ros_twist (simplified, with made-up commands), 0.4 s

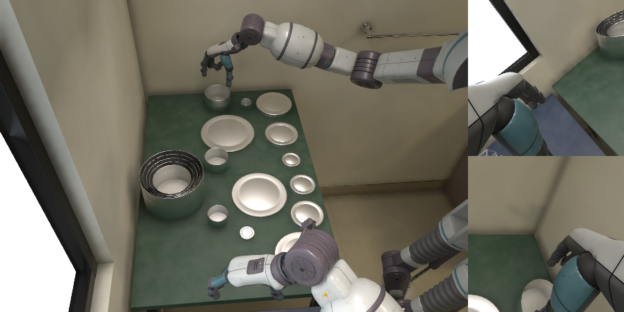R 793 -589 159, 9 14 -99, 88 -47 1, 63, tips 21 1 153, 21 115 155, 8 54 93. L 612 302 212, 1 -1 -100, -100 3 -1, 119, tips 21 14 152, 30 -130 154, 5 -130 155. Base. Camera 607 755 1141, 6 -69 -72, -100 -9 0

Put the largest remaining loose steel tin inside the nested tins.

right_twist: {linear: {x: -0.004, y: -0.052, z: -0.085}, angular: {x: 0.02, y: 0.00, z: -0.09}}
right_gripper: {position: 0.064}
right_thumb: {thumb_x: 0.000, thumb_y: 0.000, thumb_z: 0.000}
right_index: {index_x: 0.000, index_y: 0.000, index_z: 0.000}
right_middle: {middle_x: 0.000, middle_y: 0.000, middle_z: 0.000}
left_twist: {linear: {x: -0.025, y: 0.042, z: 0.004}, angular: {x: 0.01, y: -0.02, z: 0.05}}
left_gripper: {position: 0.119}
left_thumb: {thumb_x: 0.000, thumb_y: 0.000, thumb_z: 0.000}
left_index: {index_x: 0.000, index_y: 0.000, index_z: 0.000}
left_middle: {middle_x: 0.000, middle_y: 0.000, middle_z: 0.000}
cmd_vel: {linear: {x: 0.000, y: 0.000}, angular: {z: 0.000}}
